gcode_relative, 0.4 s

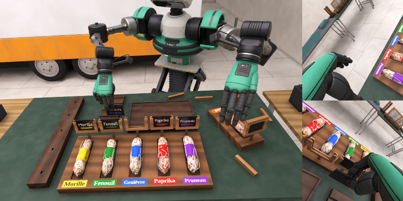R 630 -38 972, -4 -1 -100, 90 44 -4, 0, tips 15 40 124, 23 54 126, 7 54 125, -10 42 56, -22 42 51. L 626 420 1110, 0 0 -100, -100 0 0, 96, tips 15 12 123, 21 -106 124, 4 -106 125, -13 -107 122, -28 -104 102. Base. Camera 1148 475 1485, -70 -43 -57, -49 87 -5

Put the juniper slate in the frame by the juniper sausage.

T1 G91 G1 X3.3 Y74.0 Z55.0 A2.2 B-3.6 C0.6 S0.0
